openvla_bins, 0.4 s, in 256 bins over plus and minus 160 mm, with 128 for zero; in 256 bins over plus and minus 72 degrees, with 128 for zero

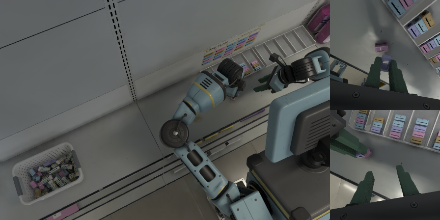R 396 -105 1149, -45 19 87, 51 -74 43, 44. L 305 -77 1174, 34 31 89, 44 -89 14, 16. Base. Camera 2136, 1 -34 -94

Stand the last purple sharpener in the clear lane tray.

55 164 111 147 93 106 101 94 150 114 162 178 175 28 128 128 128
